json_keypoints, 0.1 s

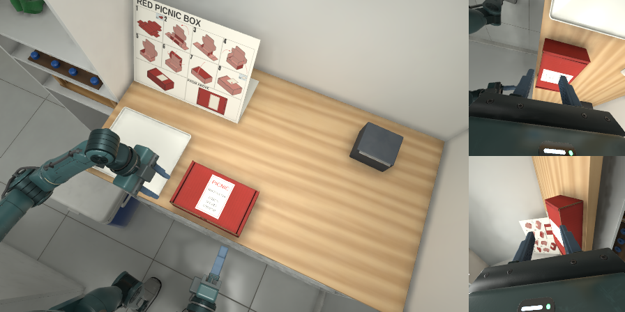R 413 -138 123, 94 25 -25, -25 -4 -97, 50. L 458 102 173, 8 -42 -91, 98 18 0, 50. Base. Camera 409 -180 967, 28 20 -94, 58 -82 0
{"right": {"points": [300.6, -168.0, 152.4, 421.5, -136.5, 156.9, 404.3, -139.1, 88.8]}, "left": {"points": [448.6, 151.7, 282.0, 492.2, 107.7, 173.5, 423.7, 95.4, 173.3]}, "base": [0.0, 0.0, 0.000]}

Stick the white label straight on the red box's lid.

{"right": {"points": [300.8, -169.2, 153.3, 421.9, -138.2, 157.9, 404.7, -140.8, 89.8]}, "left": {"points": [448.1, 153.3, 282.6, 491.2, 109.3, 173.9, 422.6, 97.2, 173.9]}, "base": [0.1, -0.1, 0.000]}
